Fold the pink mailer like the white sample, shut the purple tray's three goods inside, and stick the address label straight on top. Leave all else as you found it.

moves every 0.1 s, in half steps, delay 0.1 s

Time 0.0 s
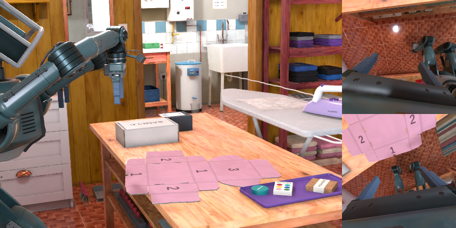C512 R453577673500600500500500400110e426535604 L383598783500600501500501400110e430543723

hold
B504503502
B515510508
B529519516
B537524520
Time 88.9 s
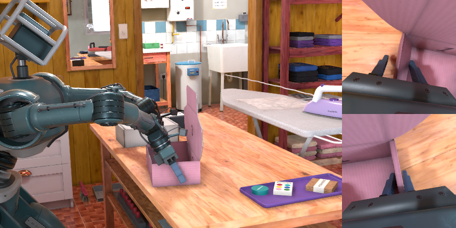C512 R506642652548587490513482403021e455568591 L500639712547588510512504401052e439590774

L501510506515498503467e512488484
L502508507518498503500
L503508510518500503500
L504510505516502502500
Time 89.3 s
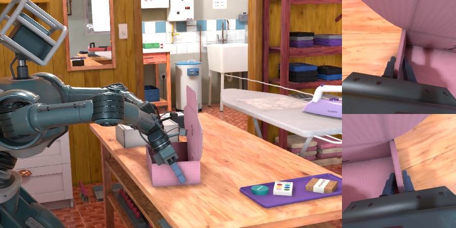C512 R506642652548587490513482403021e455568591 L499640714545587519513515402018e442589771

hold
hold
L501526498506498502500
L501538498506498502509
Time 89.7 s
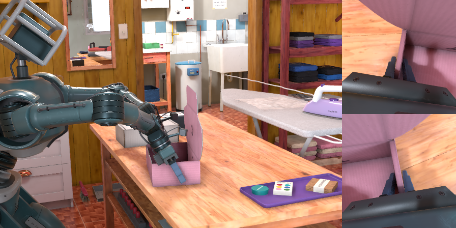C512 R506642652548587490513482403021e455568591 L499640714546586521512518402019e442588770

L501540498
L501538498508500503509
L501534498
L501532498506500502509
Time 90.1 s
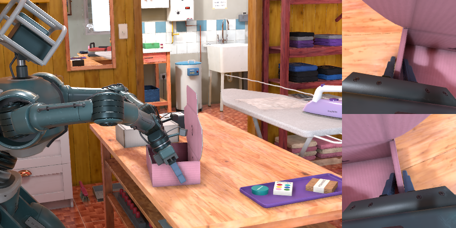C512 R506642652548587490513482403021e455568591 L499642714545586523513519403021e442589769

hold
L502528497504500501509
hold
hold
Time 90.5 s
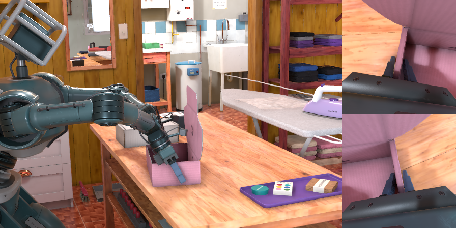C512 R506642652548587490513482403021e455568591 L499642714544587523512520403022e443589769

L503536500
L502546501
L503546502
L503544502504500498509
hold
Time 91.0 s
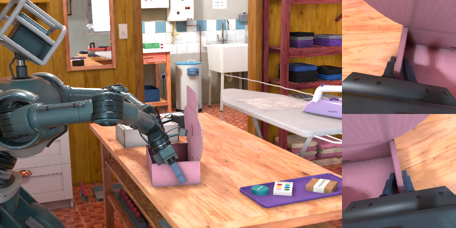C512 R506642652548587490513482403021e455568591 L499643714543587523512520403023e443589769

L504542501
hold
hold
R501518496495500496514 L504526501504500495512
R501508496 L504512501
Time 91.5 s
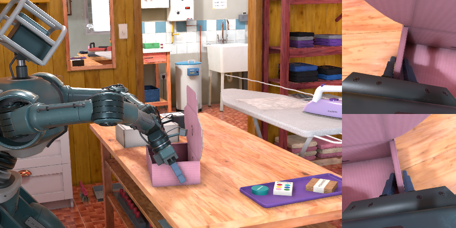C512 R506642652548587490513482403021e455568591 L499643714543587523512519403022e443590769

R501500496 L506500502
R501486498 L506486502
R503450500 L504448501
R503414500 L502408501502502497500e502448504
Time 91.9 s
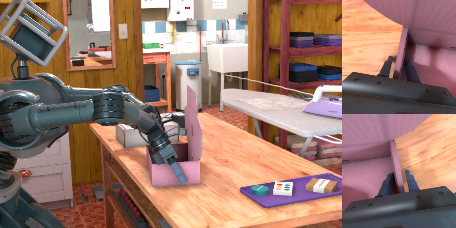C512 R506641651548587488513480403035e455567591 L499642715543587524512521403034e443589769

R496402495500502497500 L500398503501504498500
R492414484500506500500 L499412504500510500500
R481444459504518501500 L497442510499520504500
R468472432506528502500e468480449 L495466516501530506500
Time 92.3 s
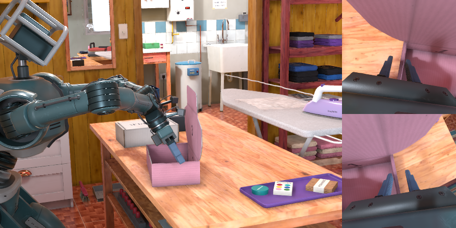C512 R505623650549586487511480403035e451558588 L499623715545587523509521403034e443579770

R460488416507534500500 L494482518500534507500
R459492415507536500500 L493486520500536507500
R458494412506536502500 L490488520500538510500
R458494412508536503500 L491488518500538510500
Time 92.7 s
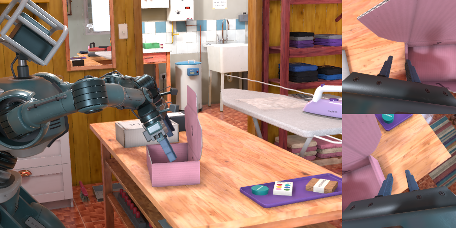C512 R498618634545587481488485402035e444556576 L498617719544589512485521403034e438577778

R457494414509536502500 L493488520498536509500
R457494414509536502500 L492488521500536507500
R457492414506536502500 L490488520500538507500
R459492415506536502500 L490488520500538510500
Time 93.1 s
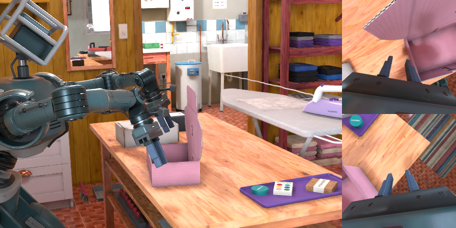C512 R490617617539589477467490406035e433558562 L496614722541591501461518410034e432577784

R457494416506534502500e435516450 L490486520500536510500
R457494416508534503500 L490486520500536507500
R459492415508536503500 L490486520500538507500
R459492415506536502500 L492488521498538509500
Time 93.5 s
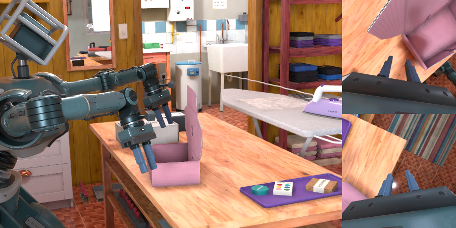C512 R480615597530591472442495419035e419562551 L494611727533594490435515426034e428576788

R459492415506536502500 L490488520500538510500e486492512
R456492415507536500500 L489486522501538508500
R456492415507536500500 L489484522501538508500
R457492416506534502500 L489486522498538509500
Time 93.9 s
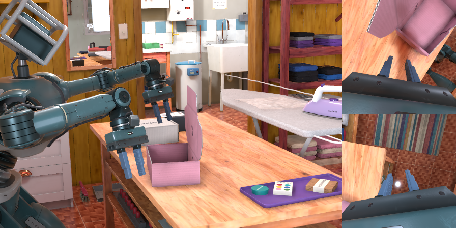C512 R471613579522593471422498437035e405570543 L492608731523596481416510447034e426575791

R460492416506534502500 L489486524498536509500
R461492421506532502500 L489486524500536507500
R475496449504522501500 L489486522500538507500
R491500481 L490486520500536507500
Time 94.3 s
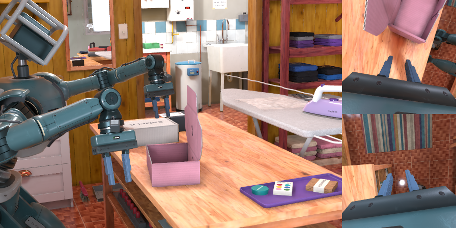C512 R463611561514595471409500458035e392579540 L489605736511596476404504471034e425575791

L495492514501522506500
L498498506
hold
hold
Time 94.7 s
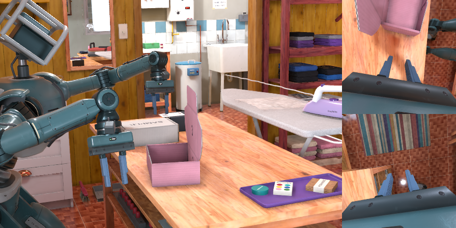C512 R462611559512595472408501461035e391580540 L488603739504597474401500488034e426575790

hold
hold
R498498499
hold
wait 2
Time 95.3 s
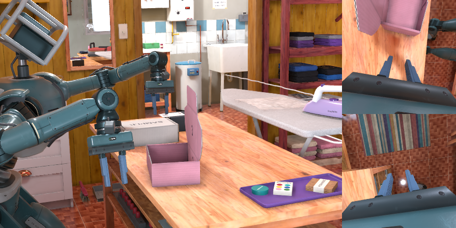C512 R461611559512595471408500461035e391580540 L488603739504597475401500487034e426575791

B500499501
B499497504
B498494509
B498491514
B498488519
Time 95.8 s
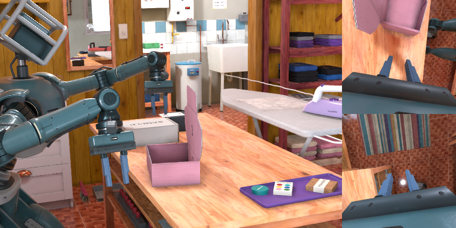C512 R463611559513595472409500460035e392580539 L486603740504597475401500486034e424575790

B497484523
B496481528
R498500499 B496479532
B496476536
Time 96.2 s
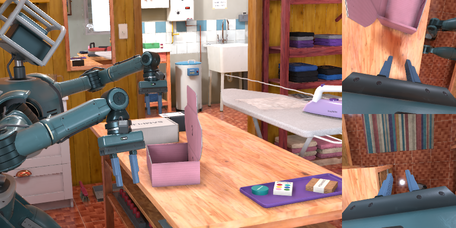C512 R470611559515595473412500453035e400580535 L480603741506597475402500479034e415575787

B496473540
B495471544
B494469547
B494467550
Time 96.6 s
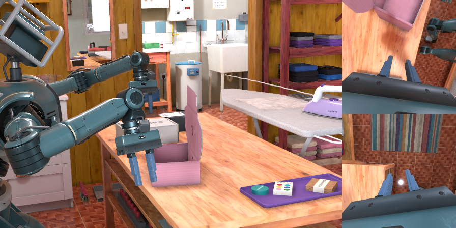C512 R482611561518595475418500443035e415580529 L471603743509597476406500467034e401575781

B494465553
B495463555
B494462557
B494461559
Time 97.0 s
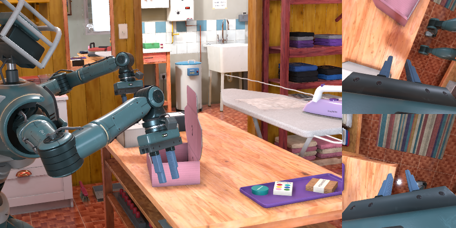C512 R498611565522595478428500431035e435580523 L457603743513597478412500453034e383575770

B494460561
B494459561
B493459562
B493459562
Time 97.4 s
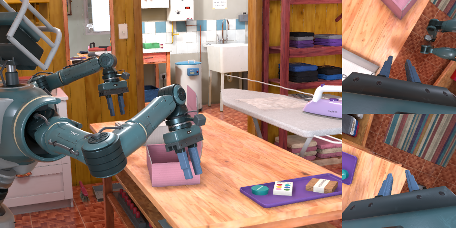C512 R514611573525595482441500419035e460580520 L443603741516597480422500438034e365575755

B494459562
B494459561
B494460560
B494461559
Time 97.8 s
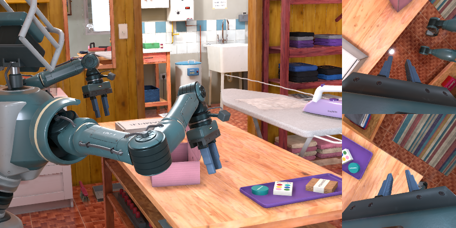C512 R529611584528595487457500410035e485580522 L429603736520597483434500425034e349575736

B494462557
B494463555
B494465553
B494467550
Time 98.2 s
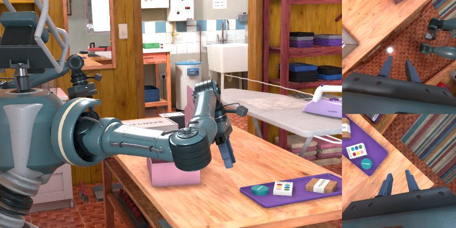C512 R541611596530595492473500404035e508580528 L416603729522597487448500415034e338575716

B495469547
B495471544
B495474540
B496476536
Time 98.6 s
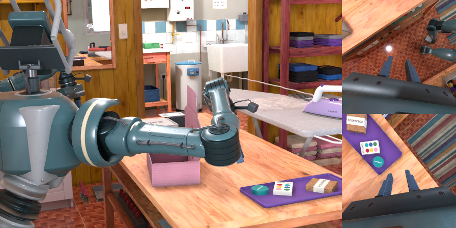C512 R549611607531595496486500401035e526580536 L407603723524597490460500408034e332575698

B496479532
B497482528
B497485523
B498488518
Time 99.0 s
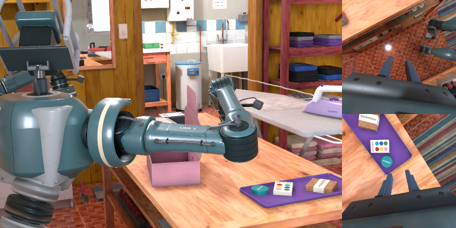C512 R553611615531595499495500400035e538580543 L402603717524597492468500405034e328575685

B498491514
B499494509
hold
hold
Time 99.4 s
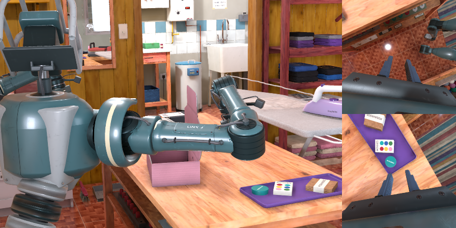C512 R554611618531595500498500400035e543580546 L400603715525597493472500404034e328575679

L500500500
hold
hold
R541512508500510497540
R584526517498520496540
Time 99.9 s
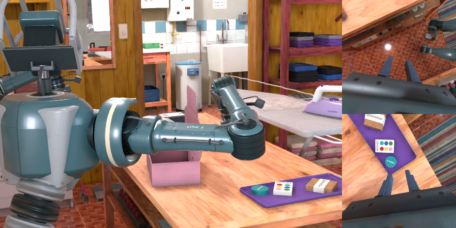C512 R554611618531595500498500400035e543580546 L400603715525597493472500404034e328575679

R605534523498524496540
R603532522499522494540
R602530520498522493540
R603530522498524493539
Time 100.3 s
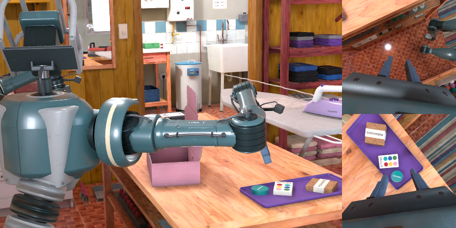C512 R573617623533594494483500401065e544577552 L400603715525597493472500404034e328575679

R605532523499524492500
R605530523499524492500e505474571
R603530522498522493500e503478584
R601526522500522493500
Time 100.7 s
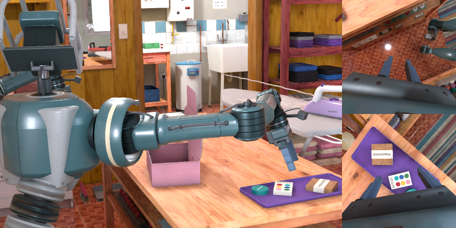C512 R595623628535593486466499406101e546572566 L400603715525597493472500404034e328575679

R586526519499520494500
R573520516499516494500
R565516516499514494500
R546512512501510496500
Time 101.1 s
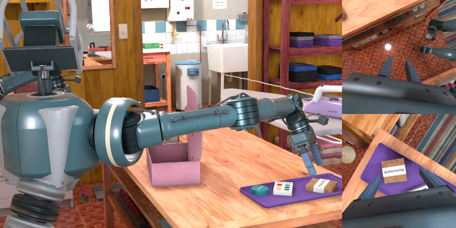C512 R611628631535591481454499411104e545572585 L400603715525597493472500404034e328575679

hold
R504500501
hold
hold
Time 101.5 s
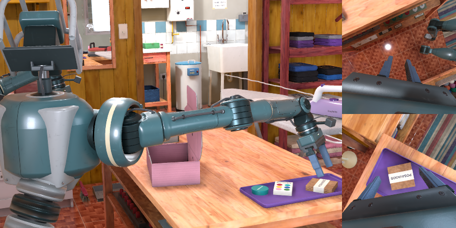C512 R618630633536591479449500414104e543575594 L400603715525597493472500404034e328575679

R495522504500500500497
R489542504500502500500
R489548504500502500497
R493540502500502500500
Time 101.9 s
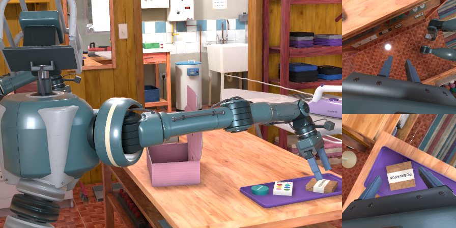C512 R617635634536591478449500414101e543576594 L400603715525597493472500404034e328575679

R496532502500502500497
R499528502
R500518500500500500497
hold
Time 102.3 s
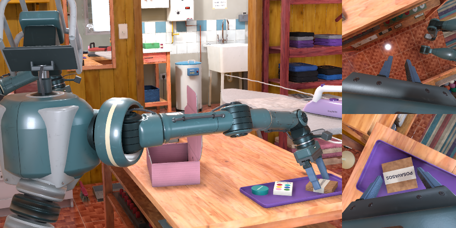C512 R616641634536591478448500415095e543579595 L400603715525597493472500404034e328575679

R501500498500500500497
hold
R500500500500500500497
hold
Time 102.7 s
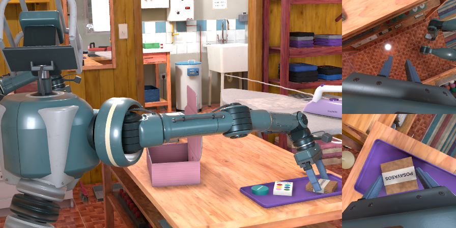C512 R616643634536591478448500415089e543580595 L400603715525597493472500404034e328575679

R500498500500500500497
hold
R500500500500500500497
hold
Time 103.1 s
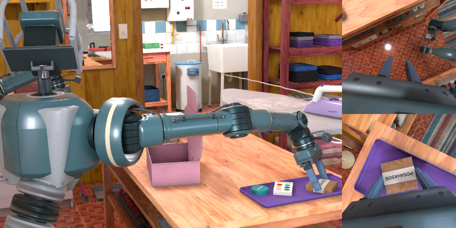C512 R616643634536591478448500415082e543580595 L400603715525597493472500404034e328575679

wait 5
R500496500
R500480500
R498464499
R490458497500498500500
R476462495500494503500
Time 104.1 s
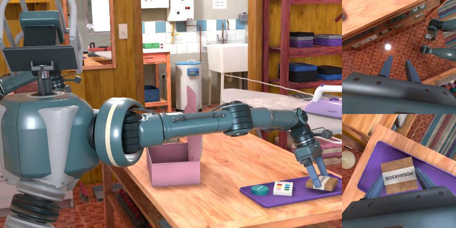C512 R616639634536591478448500415082e543578594 L400603715525597493472500404034e328575679

R450474488501490506500
R426484483502486507500
R409490478502484507500
R399490475503482510500
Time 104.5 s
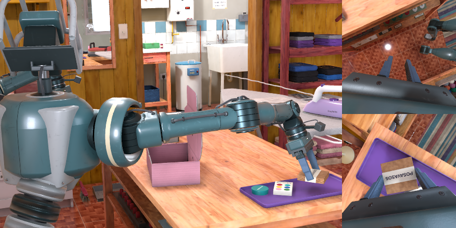C512 R607633631535592481454499411082e546573580 L400603715525597493472500404034e328575679

R392488475503480510500
R392488475503478510500
R392488475502478511500
R392488475502480511500
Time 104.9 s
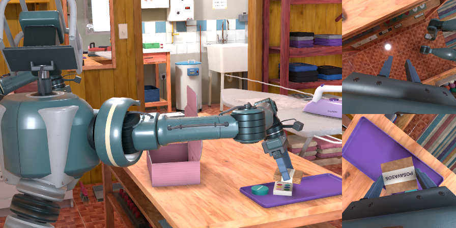C512 R585630626533594488467499405082e546575560 L400603715525597493472500404034e328575679

R389486475502480511500
R390486474502480511500
R390488474502480511500
R391488476502480511500
